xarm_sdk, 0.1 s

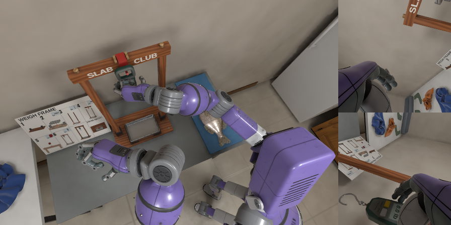R 701 -113 1331, 67 -62 -41, 65 75 -8, 71, tips 15 4 125, 24 90 126, 6 89 125, -10 41 66. L 595 196 1415, 40 62 -67, -91 22 -35, 70, tips 15 -4 125, 23 -89 126, 7 -89 125, -10 -40 66. Base. Camera 398 169 1946, 17 -37 -92, -87 -49 3
right.set_servo_cartesian([701.2, -112.8, 1330.8, -168.4, 65.2, 149.7])
right.set_gripper_position(624)
right.move_thumb(14.7, 4.0, 124.6)
right.move_index(23.8, 89.6, 125.6)
right.move_middle(5.9, 89.5, 125.3)
right.move_ring(-10.0, 40.6, 66.1)
left.set_servo_cartesian([595.0, 195.7, 1414.8, -152.7, 40.7, -84.8])
left.set_gripper_position(619)
left.move_thumb(14.7, -4.4, 124.6)
left.move_index(23.3, -89.2, 125.6)
left.move_middle(6.7, -89.5, 125.3)
left.move_ring(-9.9, -40.2, 65.8)
base.move(0.0, 0.0, 0.0)

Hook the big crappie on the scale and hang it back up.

right.set_servo_cartesian([705.5, -118.0, 1331.9, -166.6, 65.6, 151.1])
right.set_gripper_position(625)
right.move_thumb(14.8, 4.2, 124.6)
right.move_middle(6.0, 89.8, 125.2)
right.move_ring(-10.0, 40.6, 65.4)
left.move_thumb(14.7, -4.7, 124.6)
left.move_index(23.4, -89.0, 125.6)
left.move_middle(6.7, -90.0, 125.2)
left.move_ring(-9.9, -40.4, 65.1)
base.move(0.0, 0.1, 0.0)
